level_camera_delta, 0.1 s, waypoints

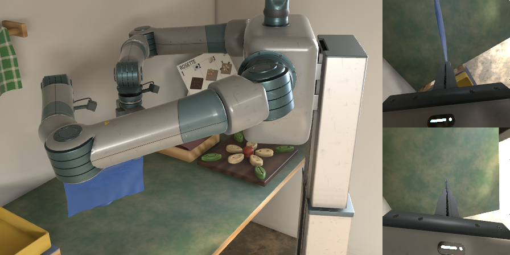R -186 672 1240, 0 100 0, 51 0 -86, 2. L -359 673 1135, 1 100 0, 51 -1 -86, 2. Base. Camera 890, -1 43 90, 100 2 0

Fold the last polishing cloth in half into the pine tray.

R471499527500503501498 L463499543500504501498 B500500500
